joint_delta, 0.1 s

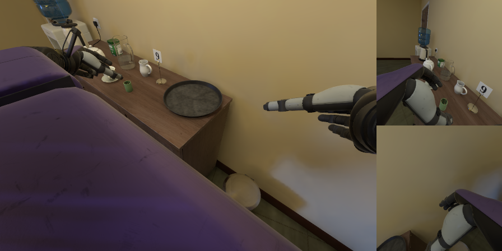R joints 85 21 -70 138 38 -110 154, 612 38 1136, 39 69 -61, 81 -58 -14, 168, tips 26 -18 216, 37 182 218, 7 183 219, -22 184 213, -49 181 180. L joints 2 25 68 141 32 -100 58, 444 847 1046, 72 -5 -69, -15 -99 -8, 105, tips 27 -11 218, 41 -141 220, 11 -143 219, -17 -70 116, -37 -68 104. Torso joints 405. Camera 120 52 1440, 52 45 -73, 65 -76 -1

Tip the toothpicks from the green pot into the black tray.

R501499500500500499500500 L486481497476459513517480t500489500i500512500m500512500r500500500l501500500
